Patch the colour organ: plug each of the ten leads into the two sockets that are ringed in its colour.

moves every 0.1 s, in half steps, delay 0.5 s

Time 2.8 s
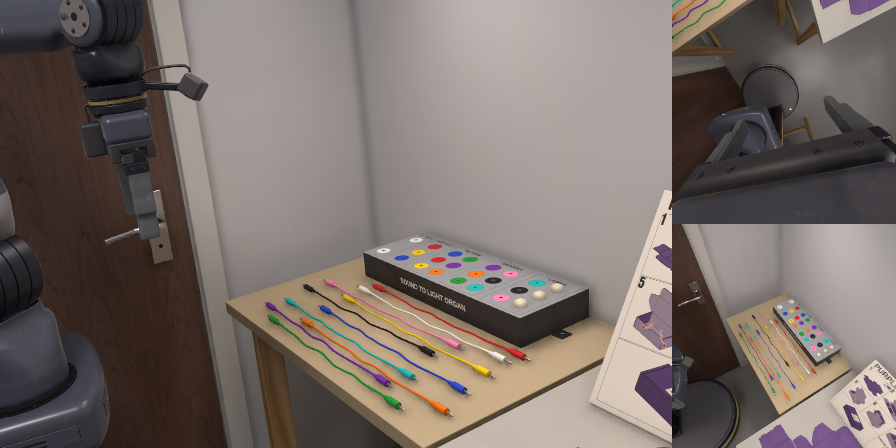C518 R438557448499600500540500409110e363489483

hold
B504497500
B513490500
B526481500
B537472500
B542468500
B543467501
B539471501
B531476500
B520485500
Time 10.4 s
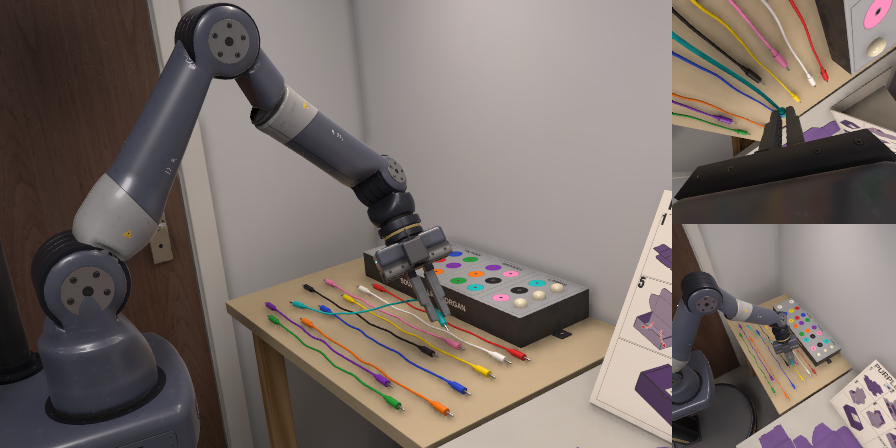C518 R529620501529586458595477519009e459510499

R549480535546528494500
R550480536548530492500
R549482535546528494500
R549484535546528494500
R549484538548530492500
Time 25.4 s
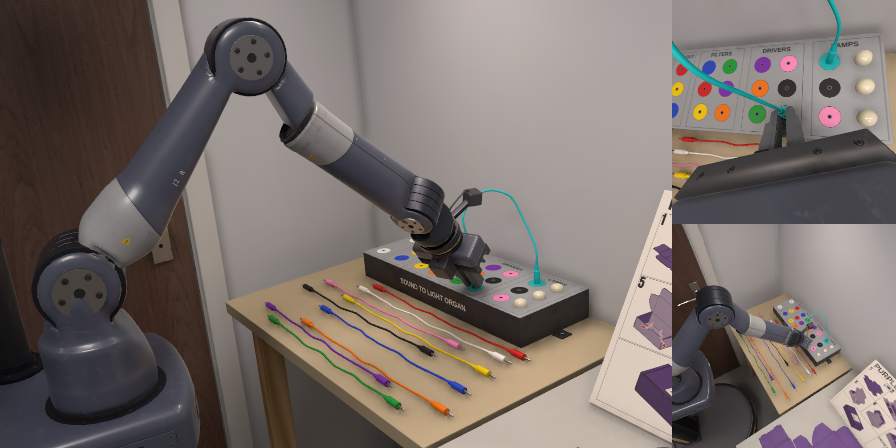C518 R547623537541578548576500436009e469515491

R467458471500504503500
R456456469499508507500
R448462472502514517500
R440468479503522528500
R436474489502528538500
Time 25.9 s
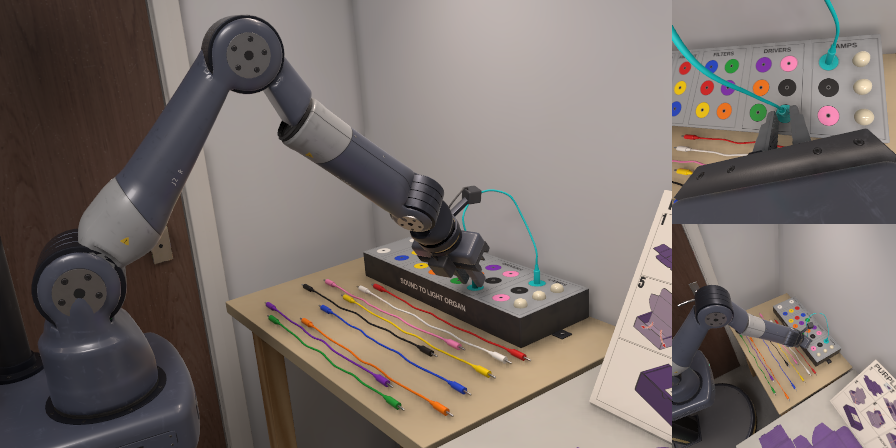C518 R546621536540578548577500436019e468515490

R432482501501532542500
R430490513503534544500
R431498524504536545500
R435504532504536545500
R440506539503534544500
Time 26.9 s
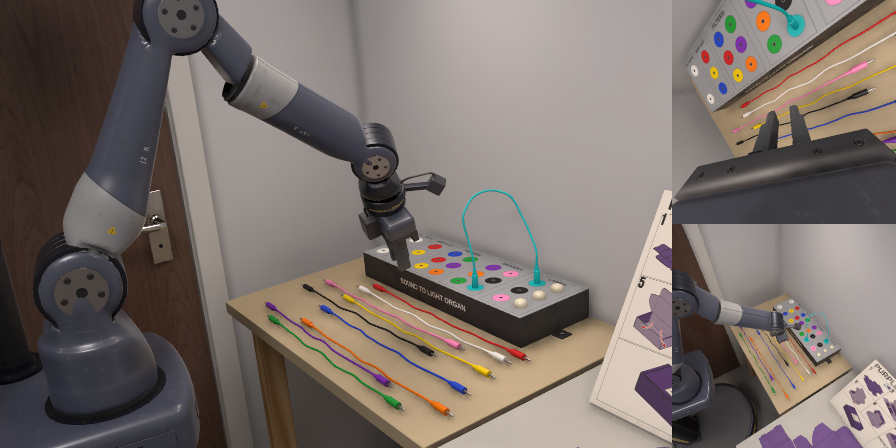C518 R514610535511591539529535411019e449500487

R454516547504534545500
R455518548503534544500
R455520548503534544500
R457520550503534544500
R458522551503536544500
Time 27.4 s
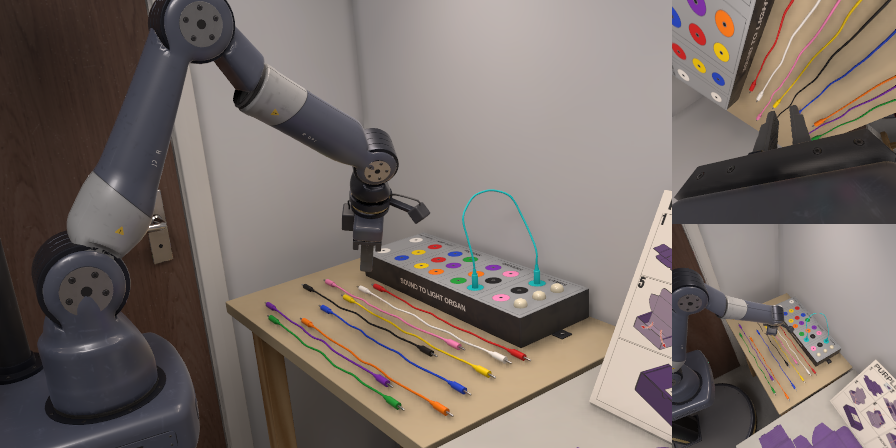C518 R500614547485590542483539410019e452504494

R459524549504536542500
R461524548504534542500
R462526546505530538500
R462530546503524531500
R467532540502516520500
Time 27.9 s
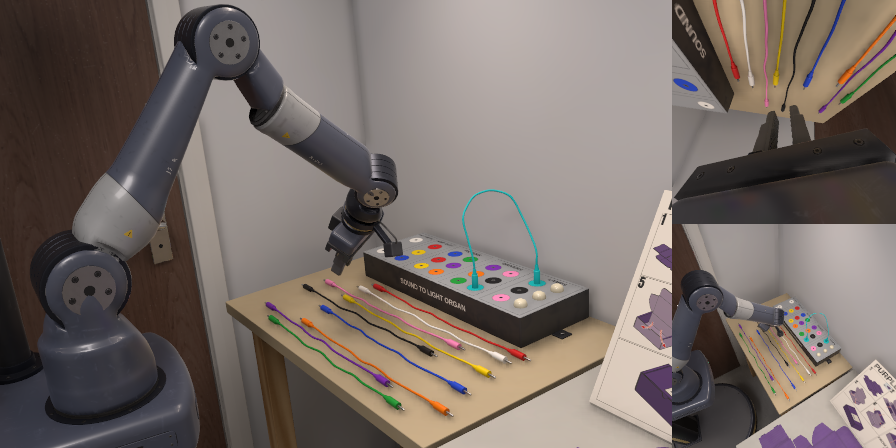C518 R488619561465578552441525423019e459511501

R475534531
R483526517502502501500
hold
R498500499
hold
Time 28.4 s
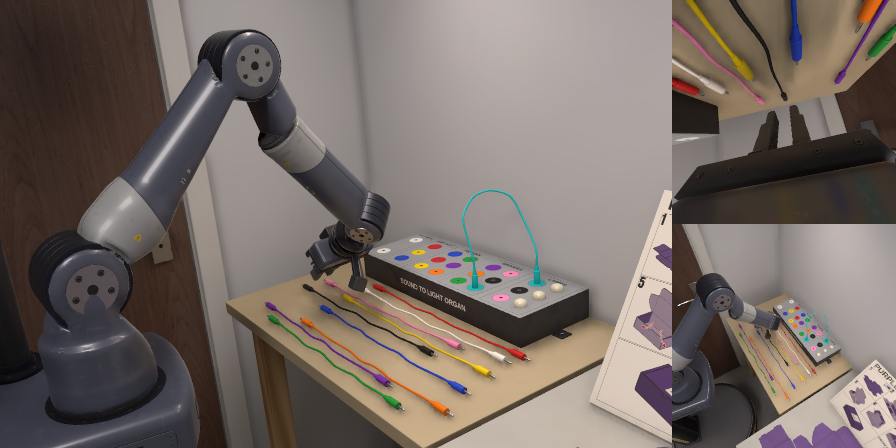C518 R477627575457563565418501443019e464519509

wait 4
R500498497
hold
hold
hold
R491504511500500500497
R483510524
R479510529500498500500
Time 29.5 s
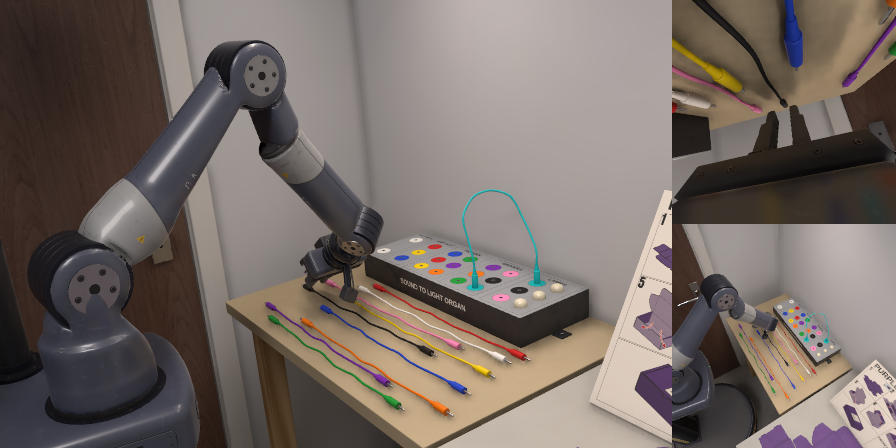C518 R475631579457562566416500445019e465524514

R483508524
R487514515
R491518508
R496516502
R498512499
R500508497
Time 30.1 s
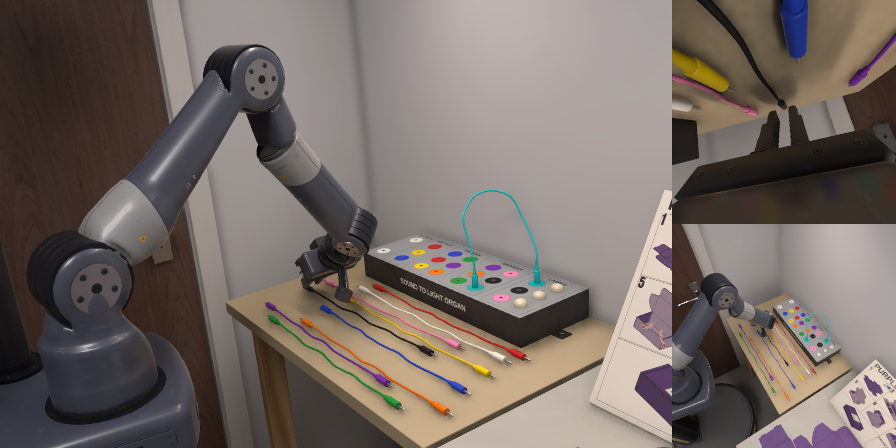C518 R471633584456562565417500444016e464525517

hold
R500506497498500499484
hold
hold
hold
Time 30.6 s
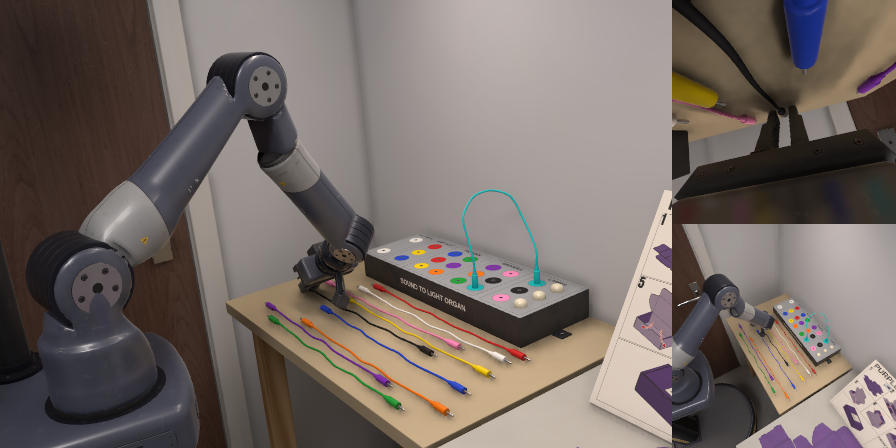C518 R470637586456561566417500444016e464528520

hold
hold
R512482492
R528460484495498496500
R547448474487496487500
R561452467479492478500
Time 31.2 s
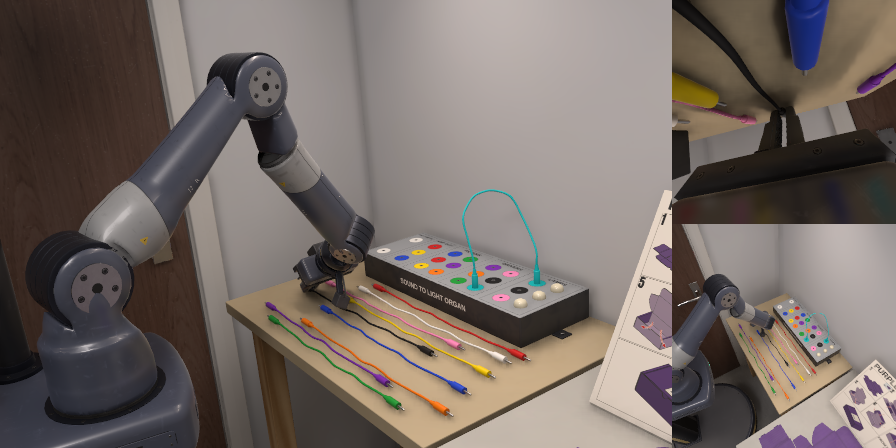C518 R470637586456561566417500444009e464528520

R569458463471488469500
R576464461465488461500
R577468460463488457500
R577470460463486457500
R578474458462486458500
R578478458463488460500
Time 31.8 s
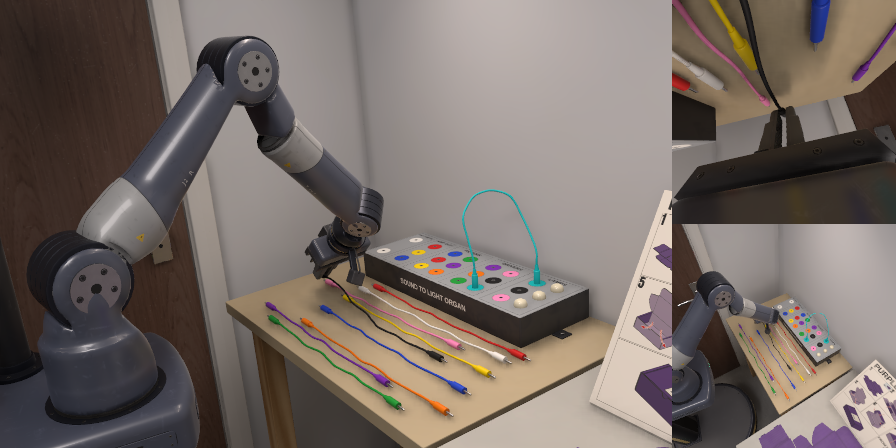C518 R480628581460571558419503442009e462521514

R578480458463486460500
R578482458462486458500
R581482455462486458500
R578484455463486460500
R580486457462486458500
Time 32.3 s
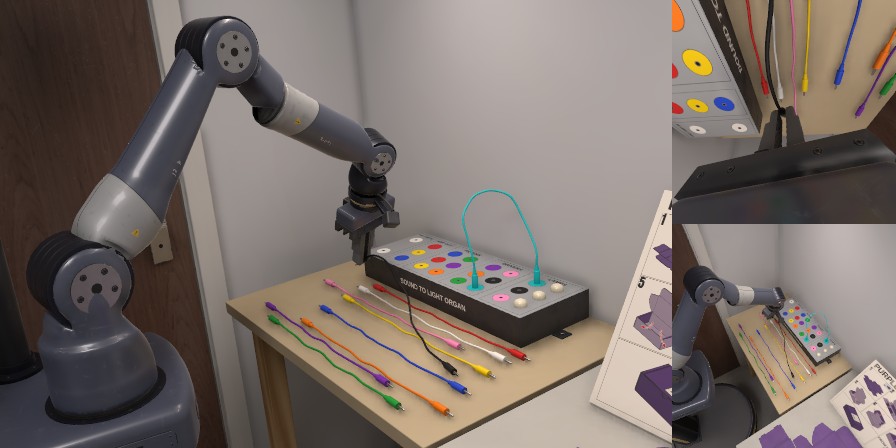C518 R501620570487596526429510430009e456514511

R580488457462486458500
R581490455466488462500
R582494454473490467500
R581500455481492479500
R573508459490496490500
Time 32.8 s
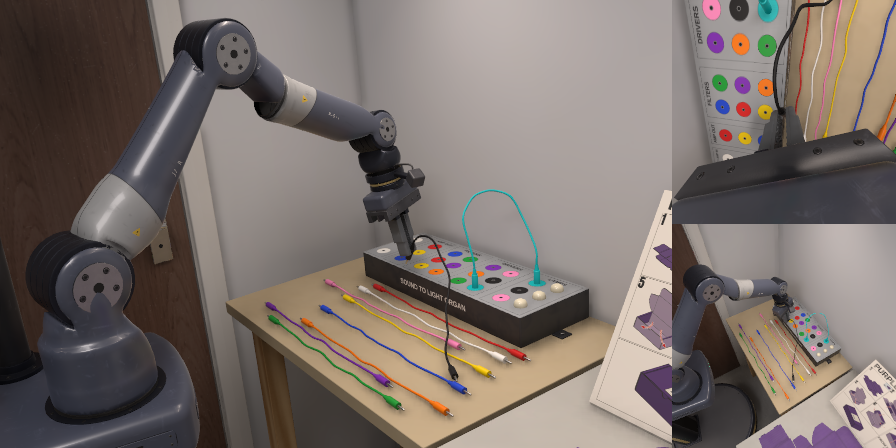C518 R523615559523597493443508418009e455515514

R558518464
R539520475498500499500
R519512487498500499500
R504504495
hold
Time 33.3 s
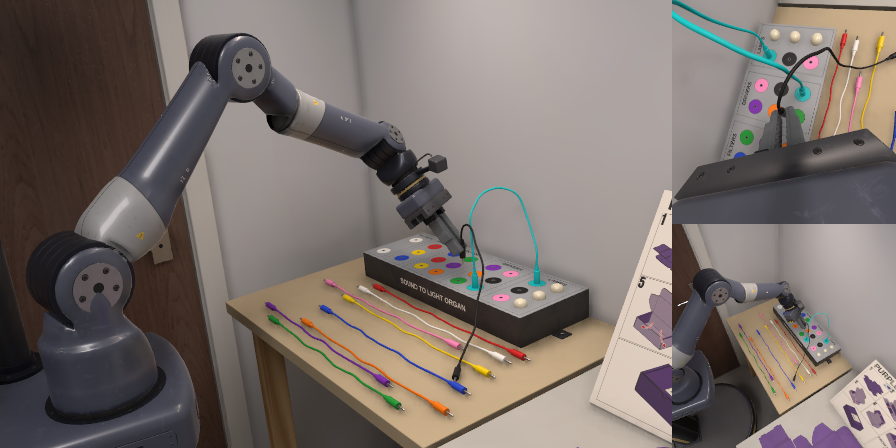C518 R546613547553580472453501412009e460521517

hold
hold
hold
hold
hold
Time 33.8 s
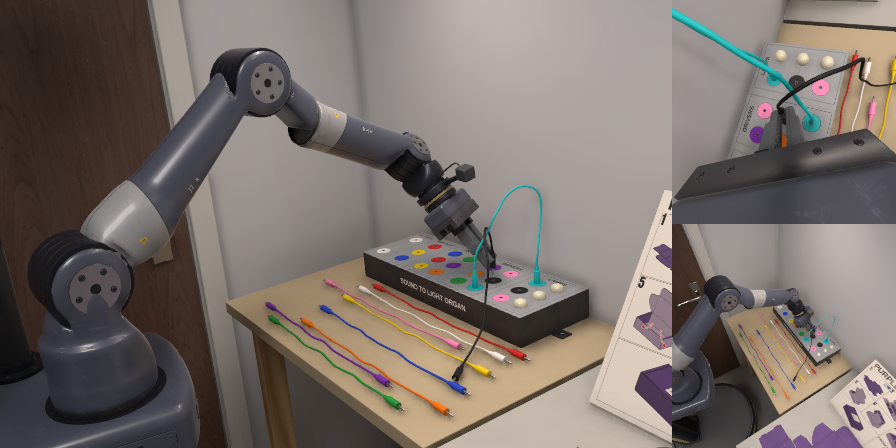C518 R555616542554579471453500412009e466526516

hold
hold
hold
hold
hold
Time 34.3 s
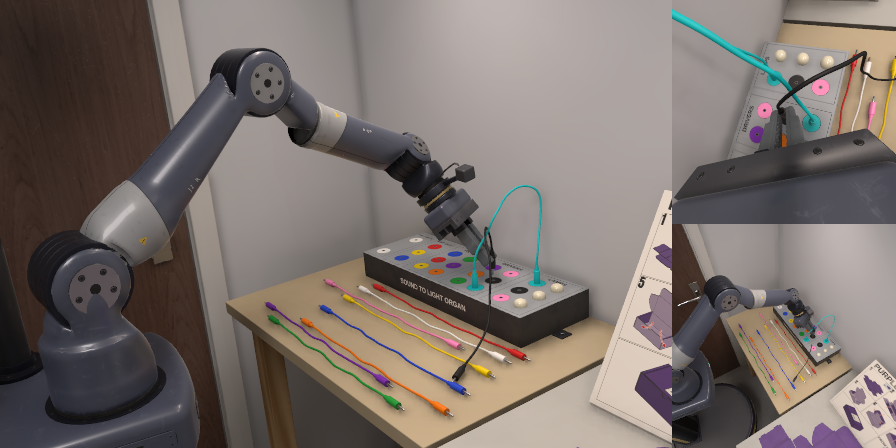C518 R555616542554579471453500412009e466526516

hold
hold
hold
hold
hold
